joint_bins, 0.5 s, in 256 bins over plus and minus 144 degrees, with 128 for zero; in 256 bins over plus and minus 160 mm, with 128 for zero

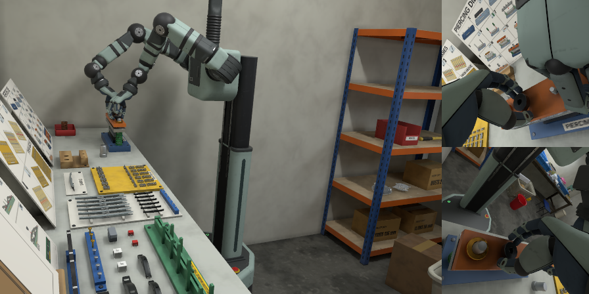R joints 118 3 7 75 -40 -69 -109, 470 -109 140, 0 0 -100, -83 55 0, 33, tips 13 16 105, 20 62 105, 6 62 106, -8 34 55. L joints 126 -14 50 105 61 3 44, 472 -3 138, 0 -1 -100, -93 -36 1, 32, tips 12 -17 104, 20 -62 105, 5 -62 105, -8 -33 55. Torso joints 800. Base. Camera 734 1629 470, -41 -87 -26, -91 40 8

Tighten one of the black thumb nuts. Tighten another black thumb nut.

128 128 128 128 128 128 128 64 128 132 128 128 121 128 128 121 128 128 128 128 128 128 128 128 128 128 128 69 129 125 128 128 133 128 128 134 128 128 128 128 128 128 128 128
